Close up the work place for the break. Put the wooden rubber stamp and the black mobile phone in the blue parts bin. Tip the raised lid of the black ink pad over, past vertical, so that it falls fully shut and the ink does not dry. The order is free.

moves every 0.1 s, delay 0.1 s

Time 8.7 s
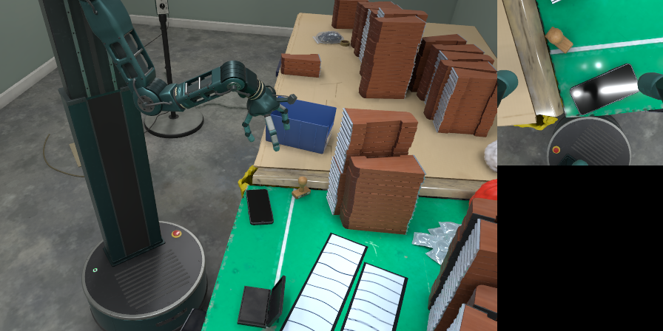C538 R514679510521598494420514442116t500432653i557533653m443533653e428648519

R485524478507529511500
R485524477506527510500
R486523478505523508500
R487521481504518507500
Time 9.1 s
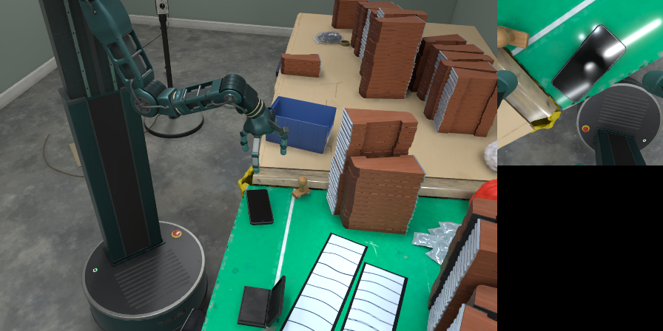C538 R507690500504600498402504480119t500432652i558534652m442534652e426649518

R491514487502511505500
R496506495
hold
hold
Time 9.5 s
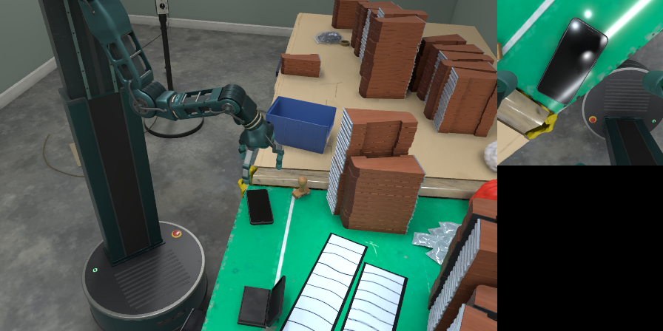C538 R504694497500600500401500489119t500432652i558534652m442534652e426649517

R500499500
R500502500
R500508500e500508500
R500515500e500517500
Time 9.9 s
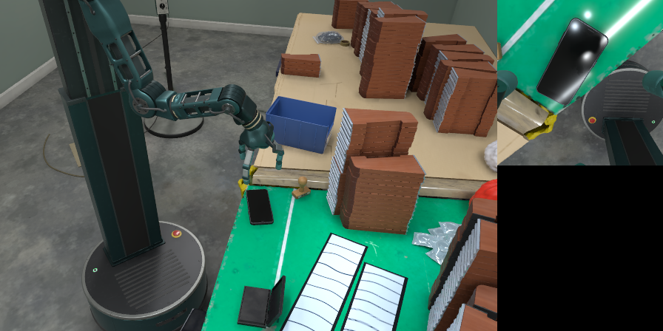C538 R505696497500600500401500489119t500432652i558534652m442534652e426650517

R500521500e500522500
R501525500e499522500
R500525500e499522500
R500523500e499521500
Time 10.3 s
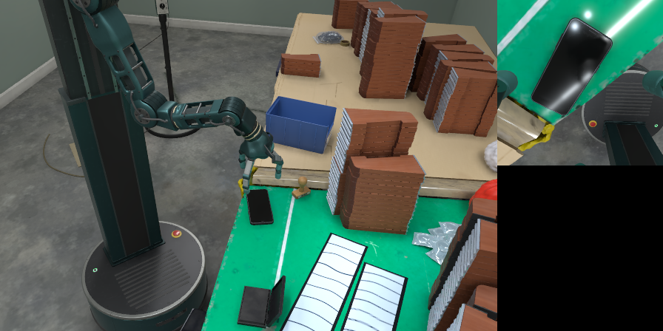C538 R505706497500600500401500489119t500432652i558534652m442534652e426659517

R500520500e499520500
R500519500e499520500
R500519500e500521500
R500521500e499521500
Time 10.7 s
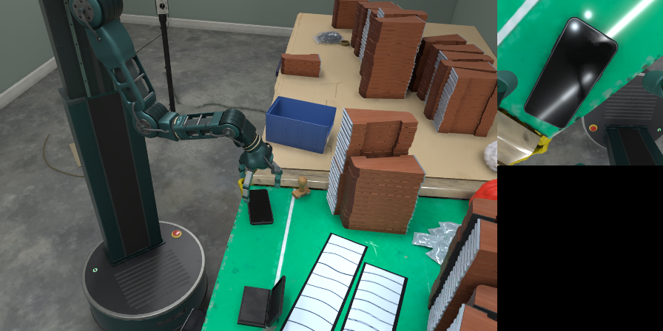C538 R505715497500600500401500489119t500432652i558534652m442534652e426668517

R500520499e500520500
R500515500e500520500
R500507500e501514500
R500501500
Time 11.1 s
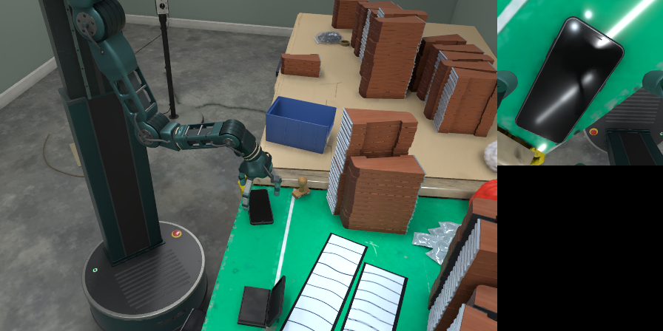C538 R505722497500600500401500489119t500432652i558534652m442534652e426676517

hold
hold
hold
R500511501
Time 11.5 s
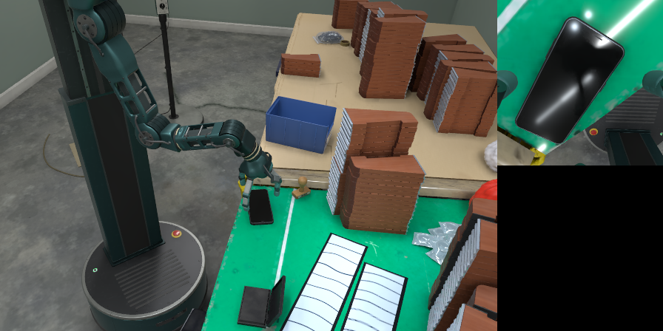C538 R505721497500600500401500489119t500432652i558534652m442534652e426676517

R500521503500501500500
R500526503
R500525501
R500519500
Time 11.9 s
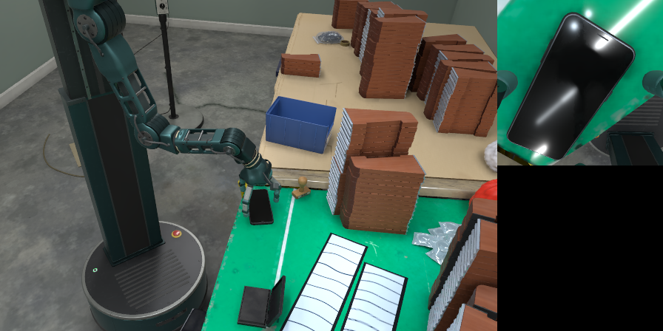C538 R505731498500600500401500490119t500432652i558534652m442534652e425677518

R500513500500500499500
R500510500
R500508500
R500504500
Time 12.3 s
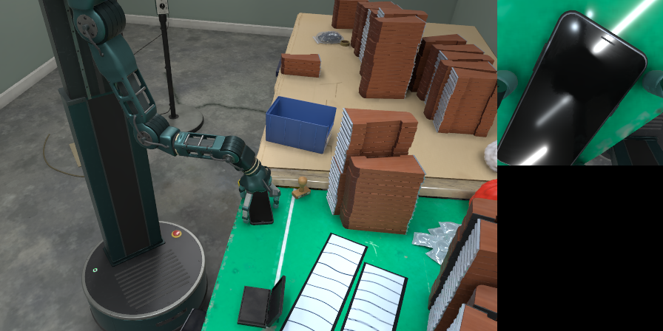C538 R505736498500600500400500490119t500432652i559534652m441534652e425677518

hold
hold
Rt500508500i495497500m505497500
hold
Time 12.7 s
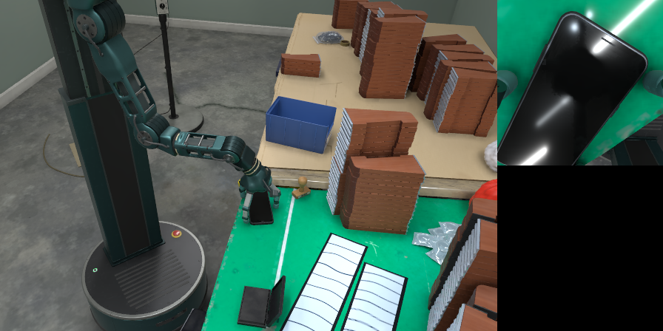C538 R505736498500600500400500490118t500434653i559534652m441534652e425677518

Rt500506500
Rt500501500i494496501m506497501
Rm506496501
Ri494496501
Rt500501500
Rt500502500m505497501
Ri495497501
Rt500502500m505497500
Rt500497500i495497500
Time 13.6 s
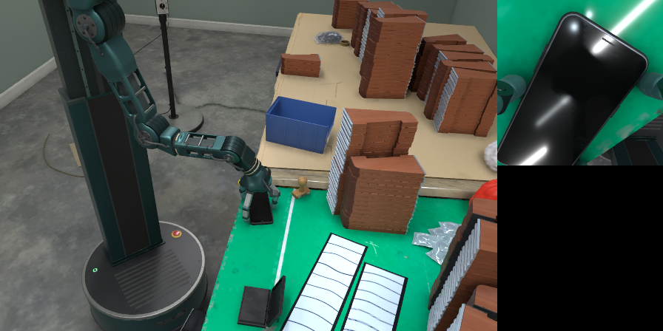C538 R505736498500600500400500490107t500439653i554531652m446531652e425677518

hold
Rm501499501
Ri494497501
hold
Ri494497501
hold
Rm501500500
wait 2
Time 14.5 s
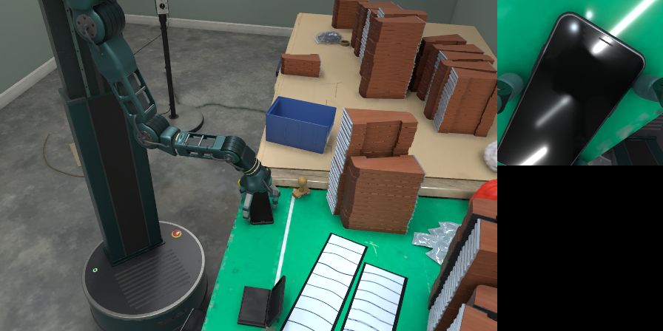C538 R505735498500600499400500490107t500437653i551530652m446531652e425677518

hold
Rt500507500i492495500m508495501
Rt500514500i484491499m517490500
Rt500519499i477487497m524486498
Ri479488498
Rt500521498i479488497
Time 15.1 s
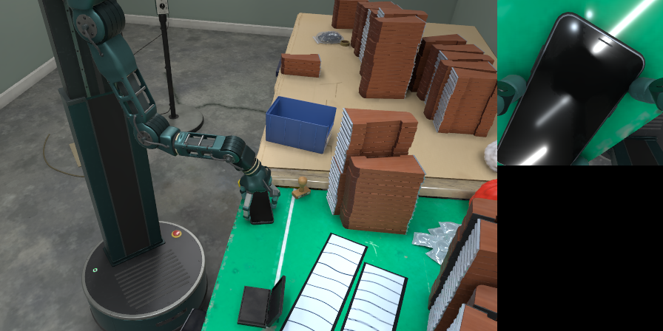C538 R505735498500600500401500490095t500440653i546527652m453527652e425677518

Rt500521499i481488498m514491499
Ri482488498m514491499
R500500501i482488498m514491499
R500494501t500520498i483487497m514491498
R500486500i483487497m513490498
